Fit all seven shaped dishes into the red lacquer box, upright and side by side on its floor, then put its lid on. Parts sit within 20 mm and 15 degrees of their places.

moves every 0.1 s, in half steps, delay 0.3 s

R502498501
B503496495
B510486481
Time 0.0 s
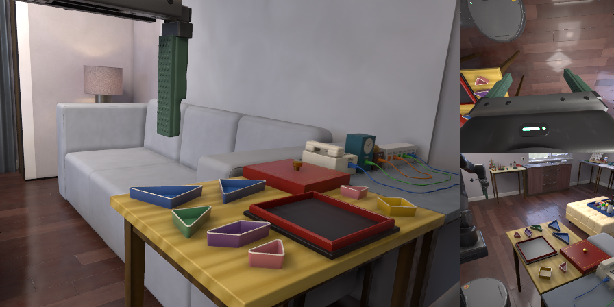C512 R473513310500600500423500436110e553408317

B520473464
B527462451
R502500509 B529458446
B527460448
B522468458
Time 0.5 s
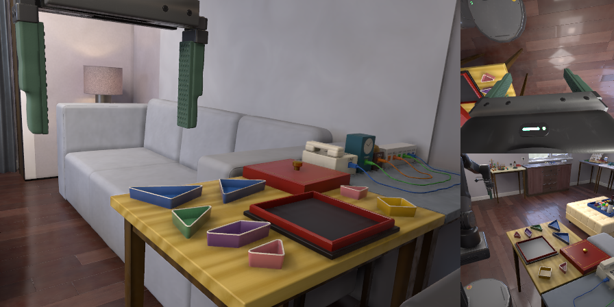C512 R476513333500600500417500444110e557408333

B514481474
hold
hold
hold
hold
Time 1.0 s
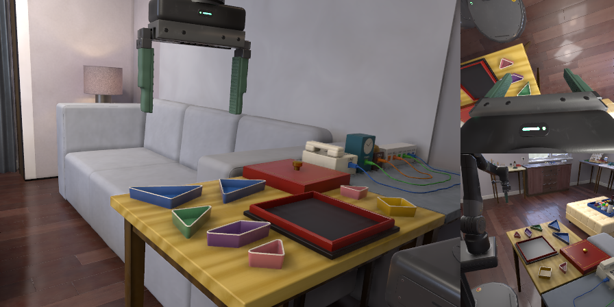C512 R485513366500600500411500455110e564408354

hold
hold
hold
hold
R500504515500504500460
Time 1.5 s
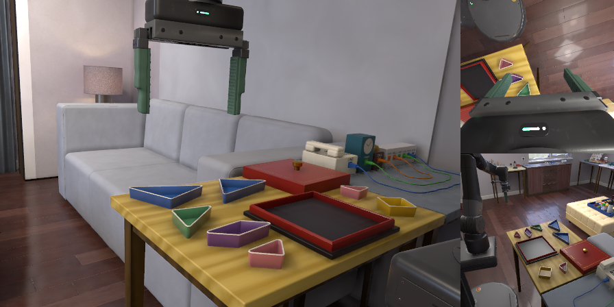C512 R484513364500600500411500455110e564408354

R499514533499508502460
R494528560499516502460
R491542585499524502500
R486554602499530504500
R486560608499532504500
R488562611501532504460
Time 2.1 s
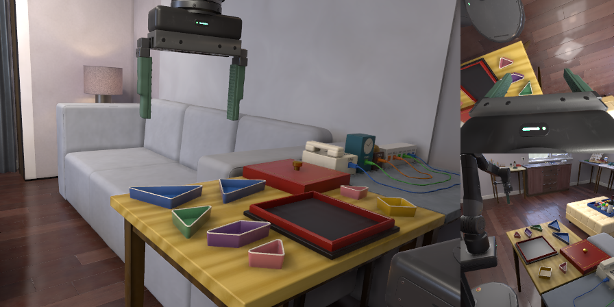C512 R483518373499600500407499463110e558410358

R488564611501530504460
R486564610501530504460
R486564610501532504460
R486562610501532504460
R486562610501532504480
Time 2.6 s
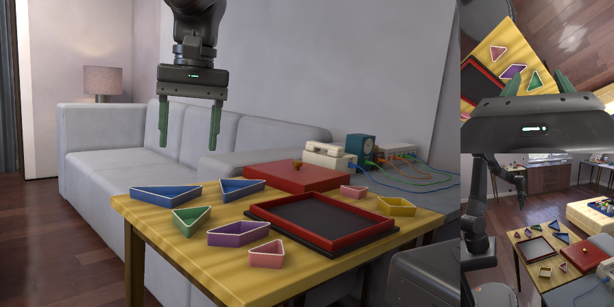C512 R479533400496600499401496488070e546416368

R486562610503532505500
R486564608503530503500
R486562608503530503500
R485560608503532505500
R487554600503530505500
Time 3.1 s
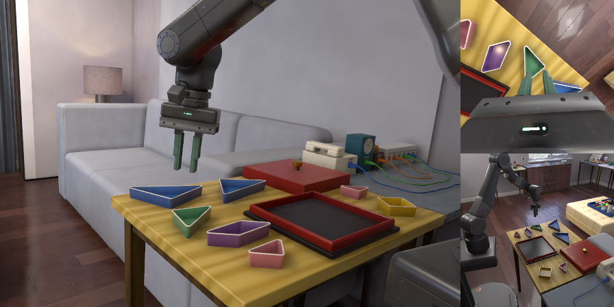C512 R475550430493600500402493518022e533429386

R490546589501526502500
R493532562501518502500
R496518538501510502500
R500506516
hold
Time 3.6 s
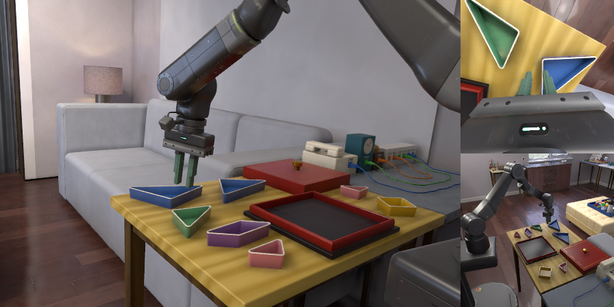C512 R472566457491600504411491544022e524446404

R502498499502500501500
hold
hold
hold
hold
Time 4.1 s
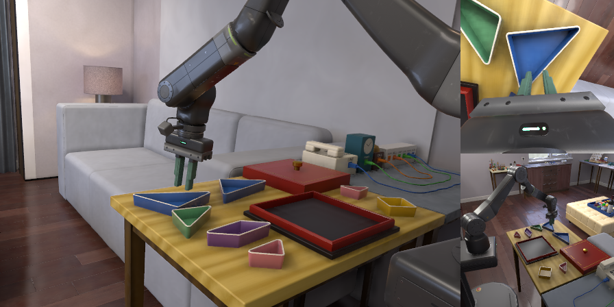C512 R471569463491599505413489548022e523450407

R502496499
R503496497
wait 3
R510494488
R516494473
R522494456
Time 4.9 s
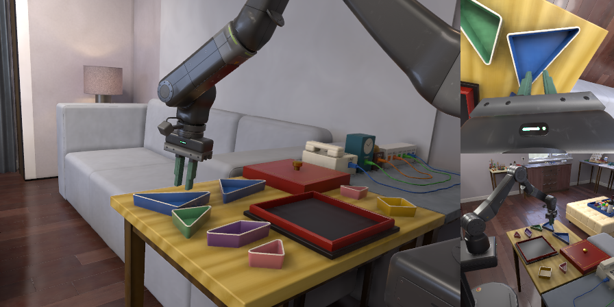C512 R471569462491599505413489548022e523450407

R526500445
R524500453
R517500467
R511500484
hold
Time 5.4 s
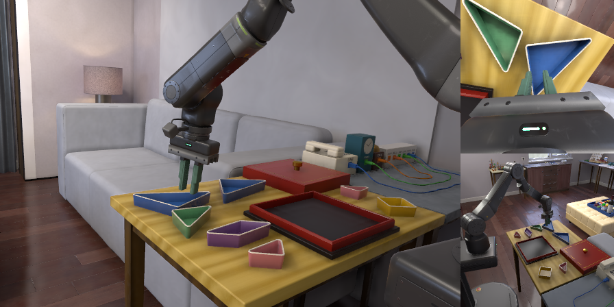C512 R476569453491599505413489548022e525444403

R502498501
hold
hold
hold
R502514501
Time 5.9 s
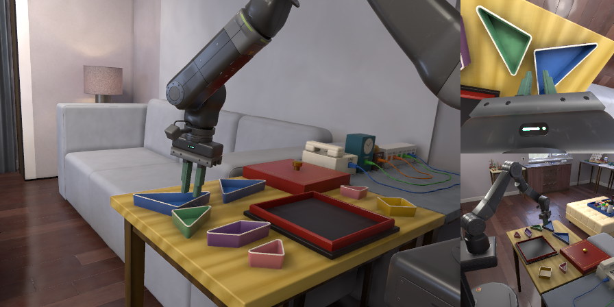C512 R477569450491599505413489548022e526442401

R502530501
R502536501
R502530499500500500478
R502520499
R502512499
hold
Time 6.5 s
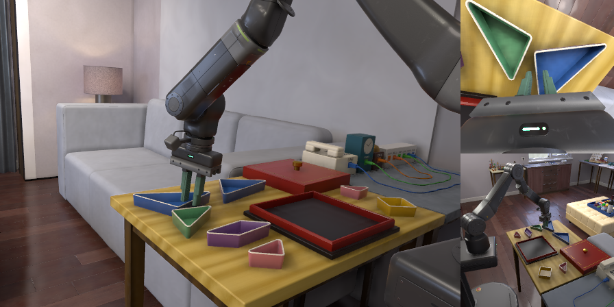C512 R477576450491599505413490548022e523447402

hold
hold
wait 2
R504478499500498500500
R509456498500494500500
R528436497500478500500
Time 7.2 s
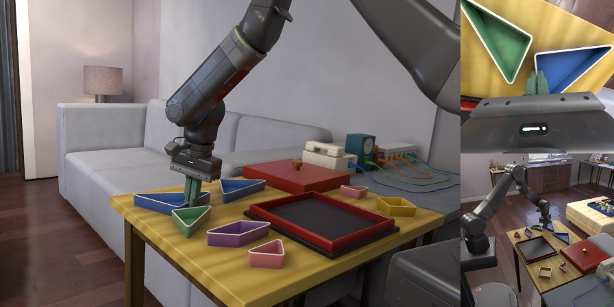C512 R477577450491599505413489548002e522448403

R547430496500458500500
R568448494500442500500
R581474491500430500500
R585492493500424500500
R587498493500422500500
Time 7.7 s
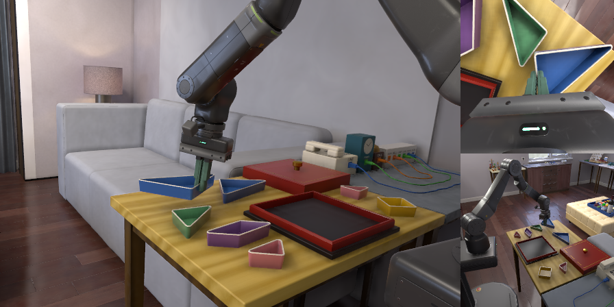C512 R486564449490599502403489521002e532436400

R588500491500422500500
R588502491500422500500
R588502491500422500500
R590502492500422500500
R589502494500424500500
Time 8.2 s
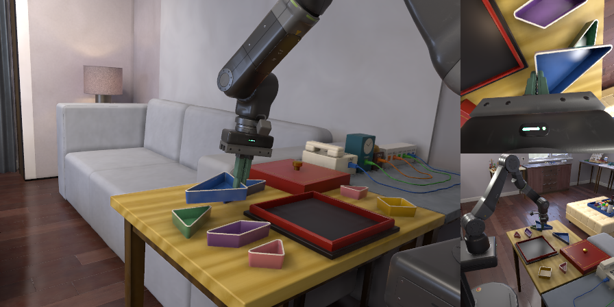C512 R507563447490599496410489458002e541430403

R587502493500424500500
R581502493500428500500
R572502493500436500500
R552502494501454498500
R532500496501472498500
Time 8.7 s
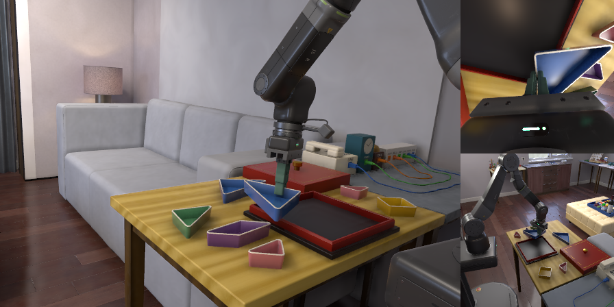C512 R530564445495599490459489409002e551427406

R513498497500488500500
hold
R502498499500500500500
hold
R501500498
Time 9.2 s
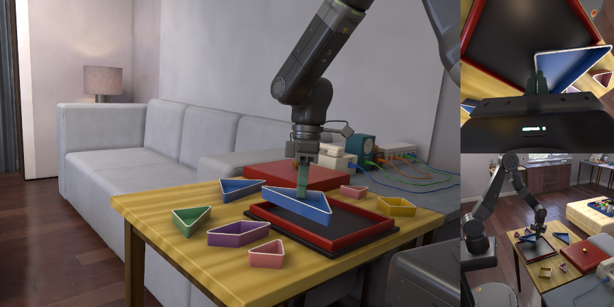C512 R540565445499599489488489401002e555425408

R501508498
R502516499
R502524501
R502530501
R501530498
R501526498
R501516498
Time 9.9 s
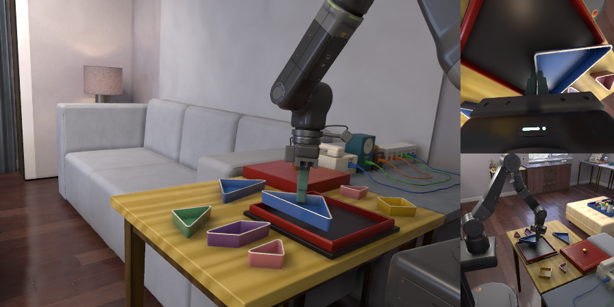C512 R540568445499599489488489401002e553428410

R502510499499500502512
hold
hold
hold
hold
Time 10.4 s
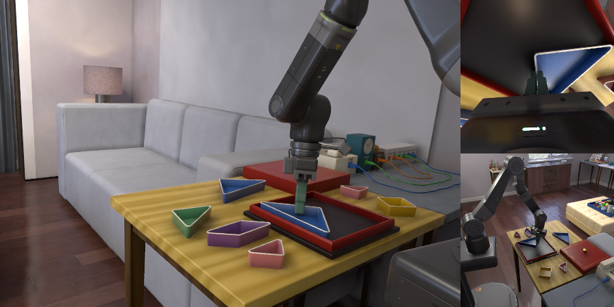C512 R540574445498599489488489401002e551432414

hold
R500480500
R497462503500500500508
R489460518500498500500
R477472537500494500500
R461486564500492500500
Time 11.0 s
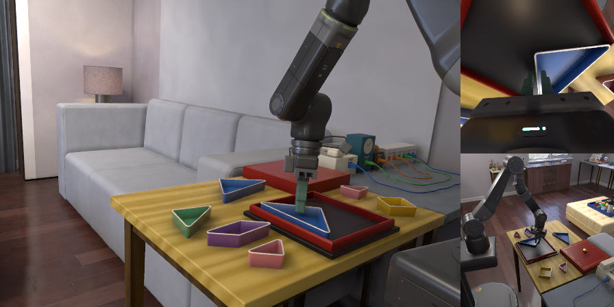C512 R540572445498599489488489401014e551431413

R450496582500490500500
R443500592500490500500
R441502594500490500500
R441504594502490501500
R443504594502488501500
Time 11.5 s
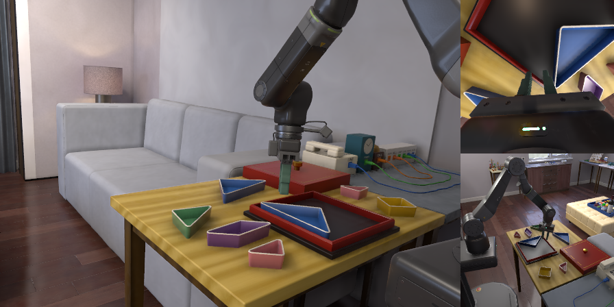C512 R531567460499599488495488401022e551432415

R442502596502488501500
R443502594502490501500
R447502587502490501500
R452502576502492501500
R466502555502494501500
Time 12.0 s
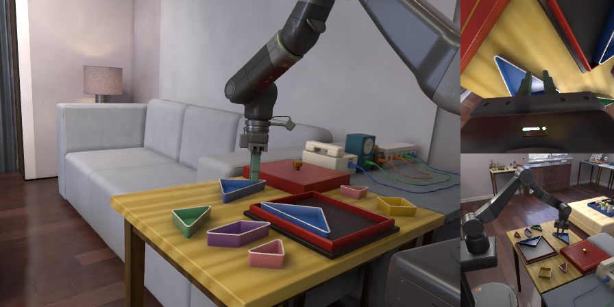C512 R515568487501599489505489401022e543448427

R481500532
R492498514
hold
hold
hold
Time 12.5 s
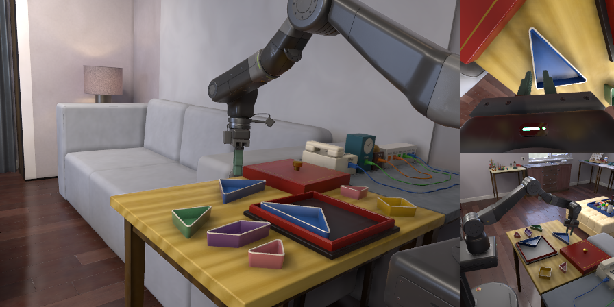C512 R505569502501599489510489401022e538465435

R502514499
R501530498
R501536498
R500530500499498502478
R501522498
R501512498500500500500
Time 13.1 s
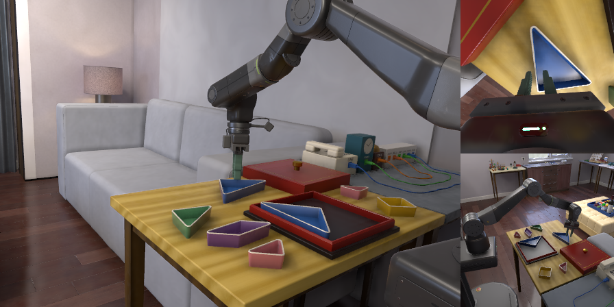C512 R505574502501599490510489401022e537468436

hold
hold
R502498499
hold
hold
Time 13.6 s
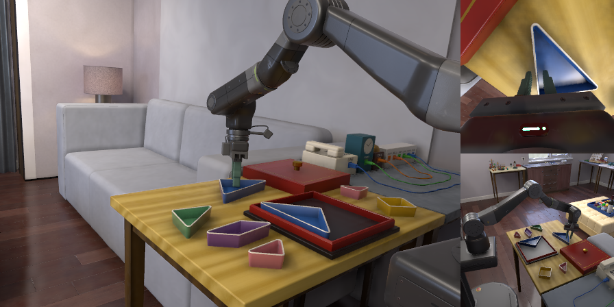C512 R504578502501599489511489401012e537470437

hold
R512478487
R528454473500502500500
R551434452500506500500
R571432431500508500500
R584450415500510500500
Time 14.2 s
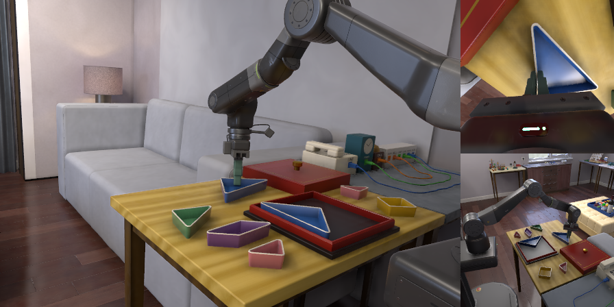C512 R506575501501599489511489401002e537468436

R589474411498510499500
R592492409498510499500
R592498409498510499500
R592502409498508499500
R592502409498508499500
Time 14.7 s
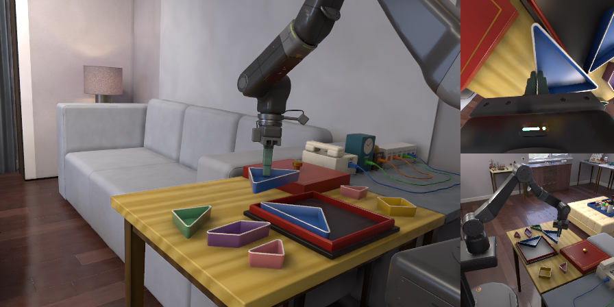C512 R529563478500599490502490401002e551439423

R592502409499510498500
R591504411501510498500
R584504415500508500500
R575502425498508499500
R552500448498506499500
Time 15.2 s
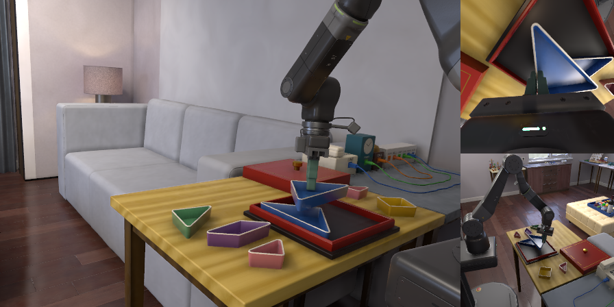C512 R551564456499599490494490401002e560428415

R531500469
R514500485
hold
R501498498
R501498498500502500500
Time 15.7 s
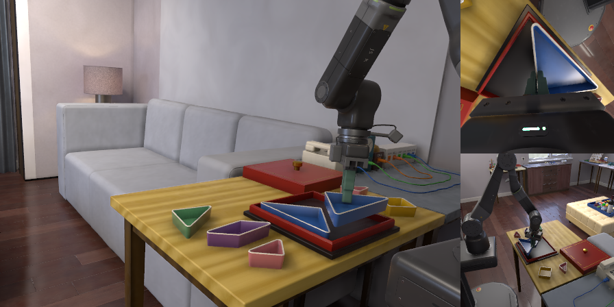C512 R566565442498599489489489401002e568422410

hold
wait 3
R499498498
hold
hold
R501500498
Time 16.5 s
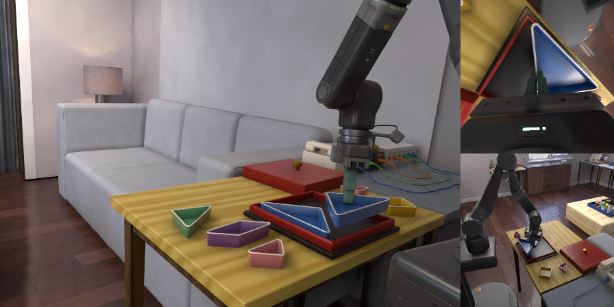C512 R566565442498599489488489401002e568422410

hold
hold
R501506498
R500516500
R500526500
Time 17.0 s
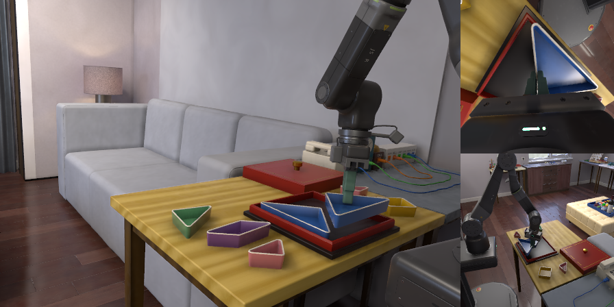C512 R565565442498599489488489401002e568422410

R500532500
R501530498
R501524498
R501516498
R501510498500500500512
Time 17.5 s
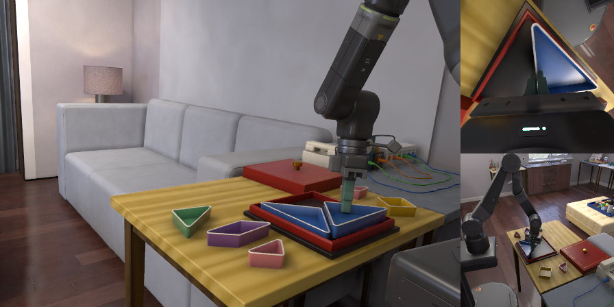C512 R565572442499599489488489401002e565426415

hold
R501502498
hold
hold
hold
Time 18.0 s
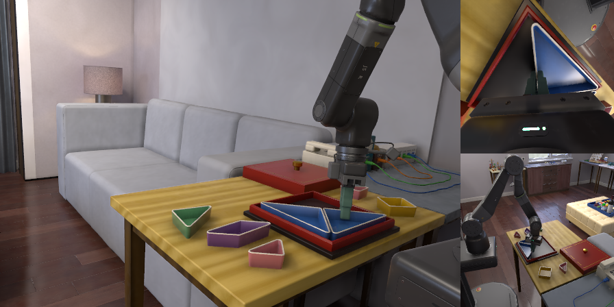C512 R565575442499599489488489401006e564429418

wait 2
R501478498
R495456496500496500508
R475444493502486501500
R447448489504472499500
R413466486506456500500
R385486480508444500500
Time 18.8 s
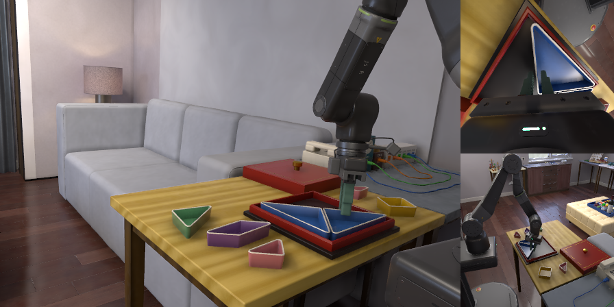C512 R565571442499599489489489401014e565426415

R371496479510436503500
R367498478509432505500
R367498478509432507500
R365500477508432508500
R365502477508432508500
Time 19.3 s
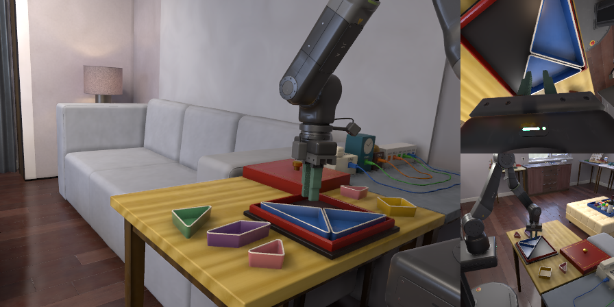C512 R540563438502600496531495405022e554422401

R367504478507434510500
R375514478506438510500
R391524482504446509500
R421526486502460507500
R453520491500476506500
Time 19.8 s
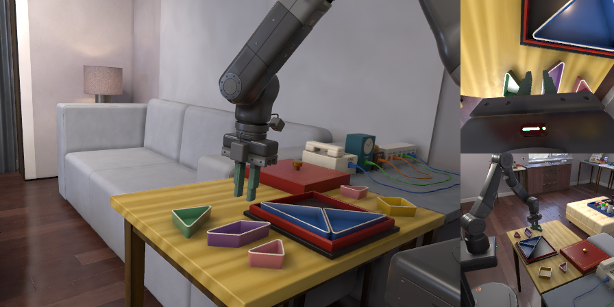C512 R504564432496600503581505442022e538427392

R480510497501490504500
hold
hold
hold
hold
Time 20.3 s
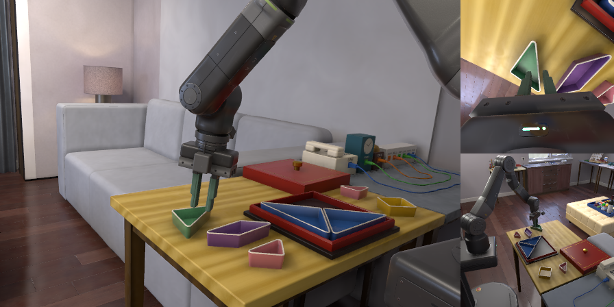C512 R485569429490599503595510471022e528434390

R504498501
R506498502
hold
hold
hold
R502514499
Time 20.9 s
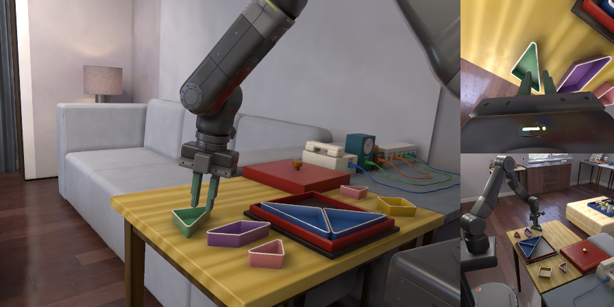C512 R485569429490599503595511471022e528434390

R501528498
R500534500
R500530500500498500478
R502522499
R502512499
hold
